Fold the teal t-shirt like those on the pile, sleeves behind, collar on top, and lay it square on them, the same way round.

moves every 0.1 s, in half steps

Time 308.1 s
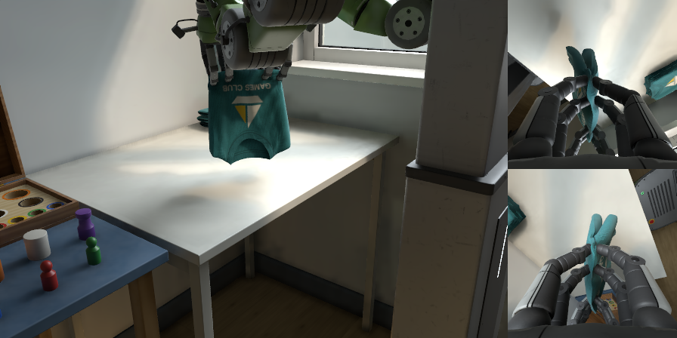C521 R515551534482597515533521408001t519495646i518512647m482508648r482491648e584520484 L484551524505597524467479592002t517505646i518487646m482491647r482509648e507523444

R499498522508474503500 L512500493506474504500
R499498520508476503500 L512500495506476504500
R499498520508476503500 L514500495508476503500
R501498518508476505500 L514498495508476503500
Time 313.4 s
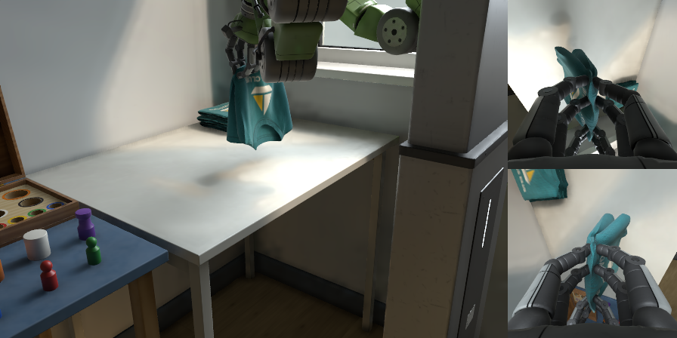C521 R518551574463591516570539440001t520495646i518512647m482508648r482491648e588526512 L497551550479591535431461561001t516505646i518488646m482492647r482509648e521531462

Re496518504 B533440500
Re496520504 B534439500
Re496520504 B534439499
Re496520504 B533439499
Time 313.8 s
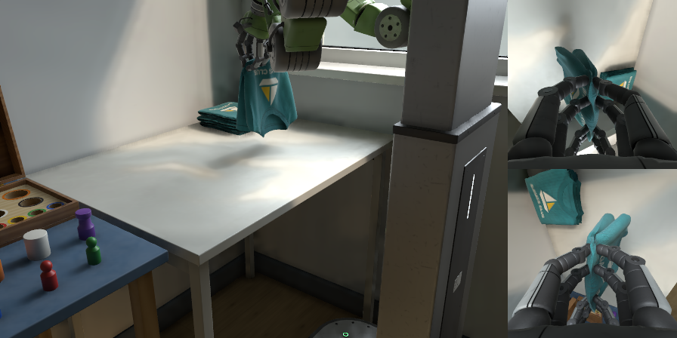C521 R522551599463591516570539440001t520495646i518512647m482508648r482491648e593526540 L502551575479591535431461561001t516505646i518488646m482492647r482509648e526531490

R502498496 B532441500
B531445500
B528451499
B524457499
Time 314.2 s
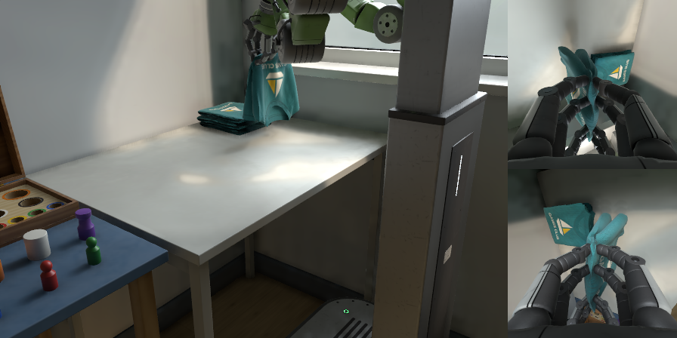C521 R529551630463591516570539440001t520495646i518512647m482508648r482491648e598526566 L508551606479591535431461561001t516505646i518488646m482492647r482509648e531531517

B519465500
B515472500
B511481500
B506490500
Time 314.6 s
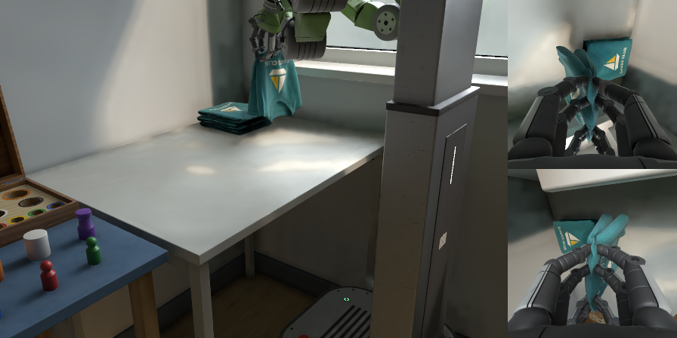C521 R531551643463592516570539440001t520495646i518512647m482508648r482491648e601526580 L510551620479591535431461561001t516505646i518488646m482492647r482509648e534531530

hold
hold
hold
hold
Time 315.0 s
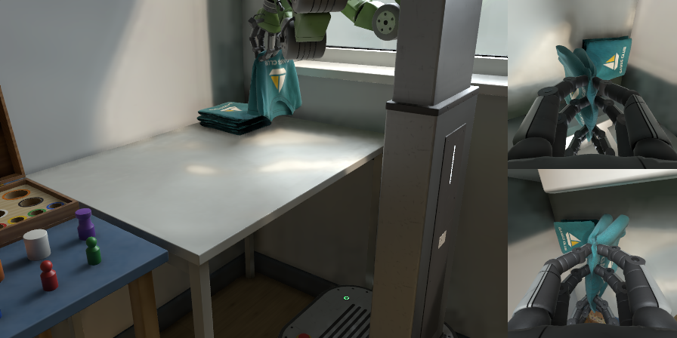C521 R531551643463592516570539440001t520495646i518512647m482508648r482491648e601526581 L510551620479591535431461561001t516505646i518488646m482492647r482509648e534531531

L502500502
hold
hold
hold
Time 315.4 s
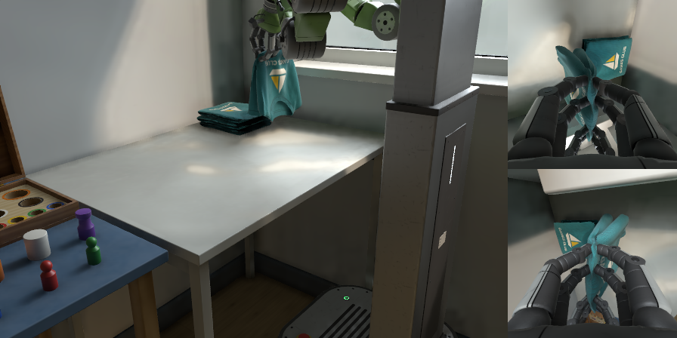C521 R531552644463592516570539440001t520495646i518512647m482508648r482491648e601526581 L510551620479591535431461561001t516505646i518488646m482492647r482509648e534531531

hold
hold
hold
hold
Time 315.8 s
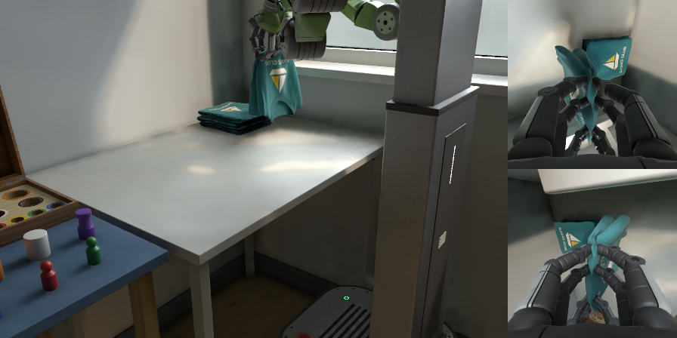C521 R531551643463591516570539440001t520495646i518512647m482508648r482491648e601526581 L510551620479591535431461561001t516505646i518488646m482492647r482509648e534531531

hold
hold
hold
hold
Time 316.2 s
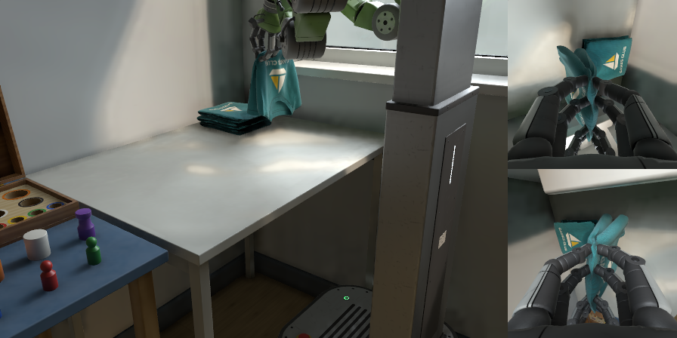C521 R531551644463592516570539440001t520495646i518512647m482508648r482491648e601526581 L510551620479591535431461561001t516505646i518488646m482492647r482509648e534531531

hold
hold
hold
hold
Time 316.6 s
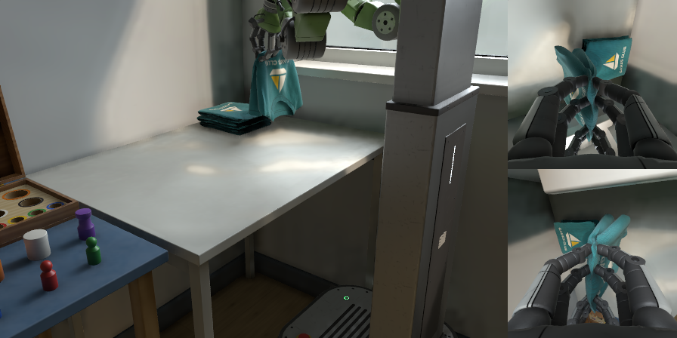C521 R531551644463592516570539440001t520495646i518512647m482508648r482491648e601526581 L510551620479591535431461561001t516505646i518488646m482492647r482509648e534531531

hold
hold
hold
hold
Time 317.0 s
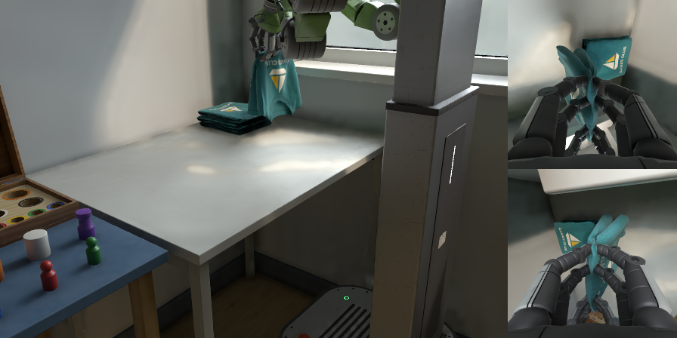C521 R531551644463592516570539440001t520495646i518512647m482508648r482491648e601526581 L510551620479591535431461561001t516505646i518488646m482492647r482509648e534531531

hold
hold
R498504496 L498504494500498500500
R494508494500498500500 L495508492
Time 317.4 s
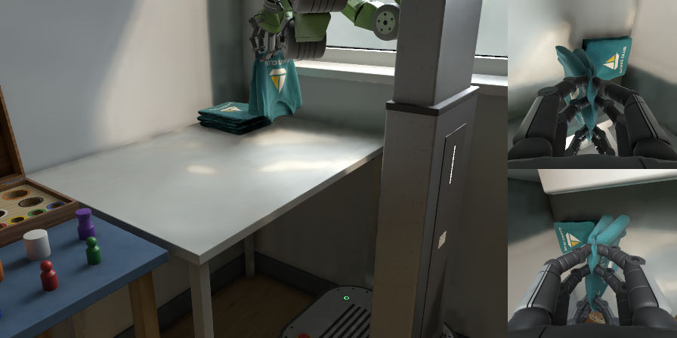C521 R531551644463592516570539440001t520495646i518512647m482508648r482491648e601526581 L510551620479591535431461561001t516505646i518488646m482492647r482509648e534531531

R492512495500496500500 L493512490500496500500
R490512495 L491514491
R488514495502496500500 L489516491502496500500
R486516495 L490516493502496500500
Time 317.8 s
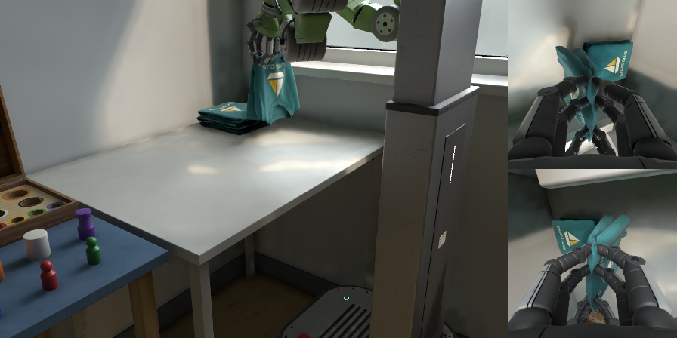C521 R529554643463592515571539441001t520495646i518512647m482508648r482491648e601527582 L508554618478591534430461560001t516505646i518488646m482492647r482509648e534532529

R484516497500496502500 L488516495500496500500
R484512501 L486512499500496500500
R482510507 L482510503
R481508509 L480510507
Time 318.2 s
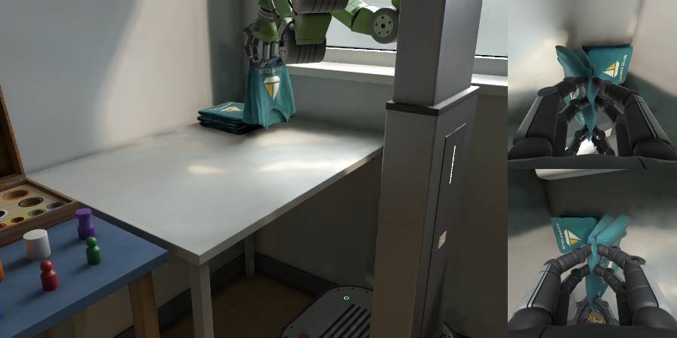C521 R525558643462591515572539442001t520495646i518512647m482508648r482491648e599528583 L505557618477591534428461558001t516505646i518488646m482492647r482509648e533533529

R477506512502498502500 L477510510502498502500
R477506514 L475506514
R477506514502500502500 L477504514
R477502516 L479502515502500502500
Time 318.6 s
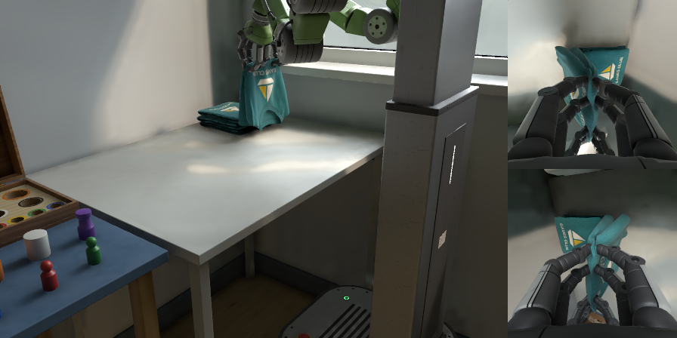C521 R520559646461591515572540443001t520495646i518512647m482508648r482491648e596529586 L500559621476591534428460557001t516505646i518488646m482492647r482509648e531533531

R479500515502500504500 L479502513
R483500513 L481500513504500502500
R483500513504500502500 L483500513
R483500511504500502500 L483500513502500504500
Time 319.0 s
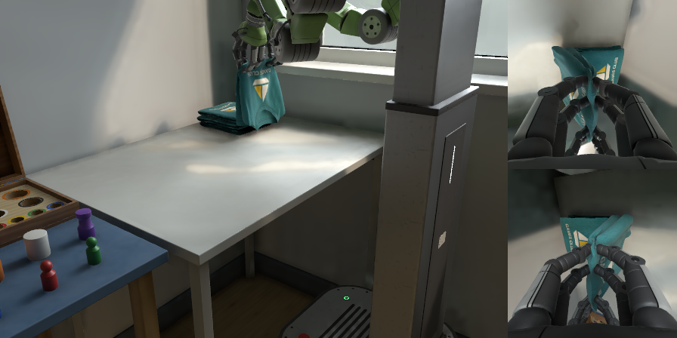C521 R515560650460590516571542444001t520495646i518512647m482508648r482491648e593529589 L495560625476590536429458557001t516505646i518488646m482492647r482509648e530533534

R485500511 L483498511
R487498511502500502500 L487500509502498502500i500545467
R488498507 L488498507
R492500505502500502500 L490498505502500502500
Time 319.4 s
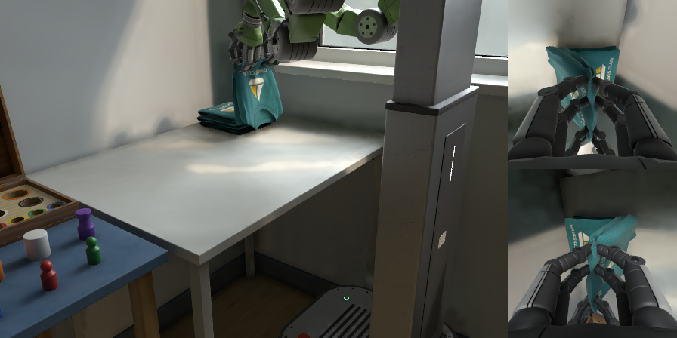C521 R512560653459590518571543444001t520495646i518512647m482508648r482491648e590529591 L492560628474589536429457556001t516505646i518488646m482492647r482509648e529532536

R496498502
hold
L502498498
hold
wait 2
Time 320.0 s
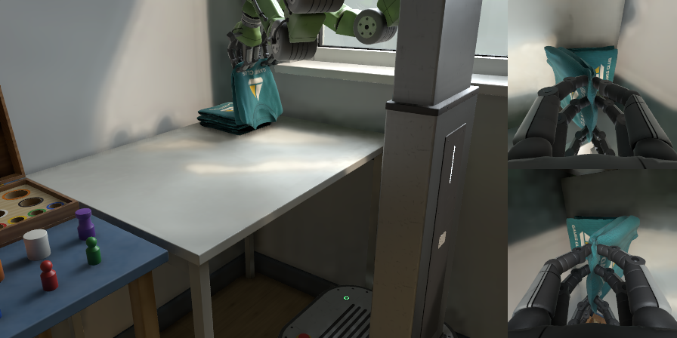C521 R512560654459589518570544444001t520495646i518512647m482508648r482491648e590529591 L491560628474589537430456556001t516505646i518488646m482492647r482509648e529532536

hold
hold
Re498502502 Le498504504
Re496508504 Le498508506
R500496498500498500500e494512506 Le496512506
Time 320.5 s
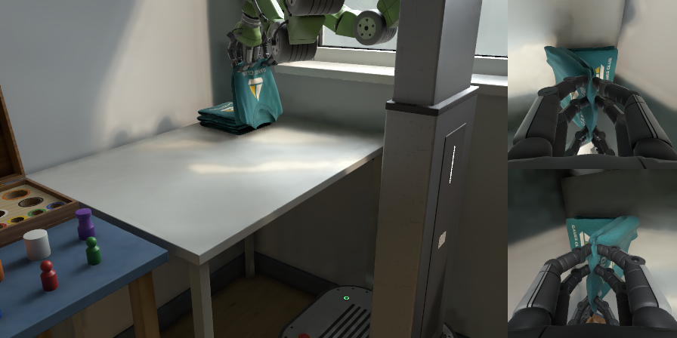C521 R512560654459589518570544444001t520495646i518512647m482508648r482491648e590530592 L491560628474589537430456556001t516505646i518488646m482492647r482509648e529533536

Re492514507 L500496498e497514508
Re492518507 Le495518510
Re492520507 Le495520512
Re493520508 Le497518510
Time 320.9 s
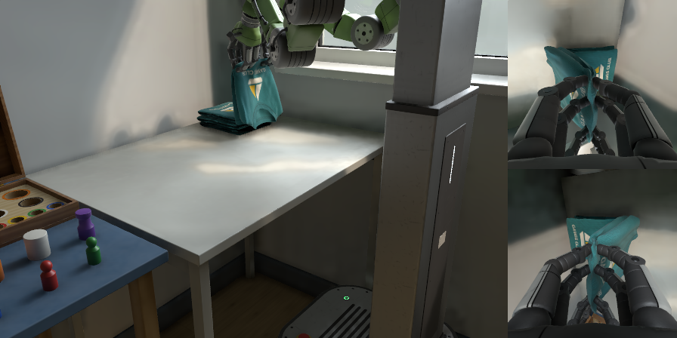C521 R512560654458589518571544444001t520495646i518512647m482508648r482491648e589534593 L491560628474589537430456556001t516505646i518488646m482492647r482509648e528537538

Re492516507 Le497514510
Re494514506 Le497512508
Re494510504 Le497510508
Re496508504 Le496508506
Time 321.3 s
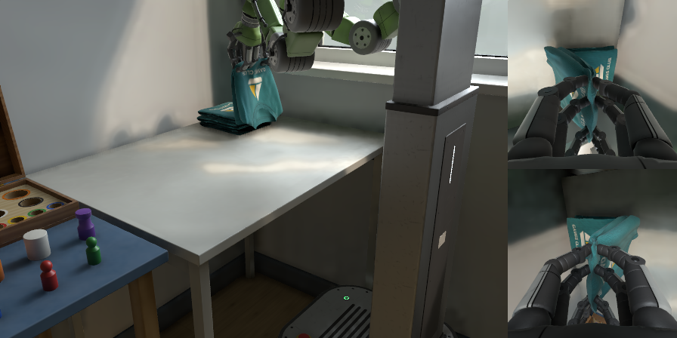C521 R512560654458589518570544444001t520495646i518512647m482508648r482491648e588537594 L491560628474589537430456556001t516505646i518488646m482492647r482509648e528540540

Re496508504 Le496506506
Re496508504 Le498506506
Re496506504 Le498506506
Re496504502 Le498504504
